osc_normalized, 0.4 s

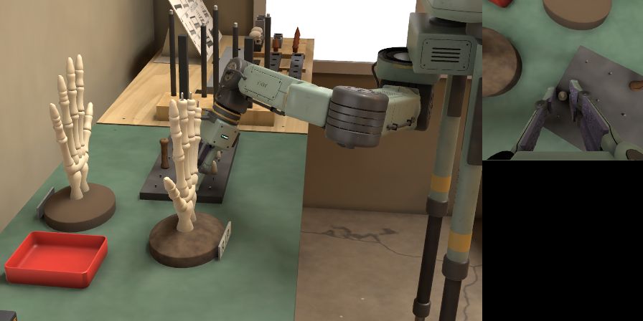R 667 114 846, 40 24 -88, 52 -86 0, 24. Base. Camera 386 1456 1491, 12 -91 -40, -99 -14 1

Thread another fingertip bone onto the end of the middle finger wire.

[0.000, 0.000, 0.000, 0.000, 0.000, 0.000, 0.87, 0.000, 0.000, 0.000]
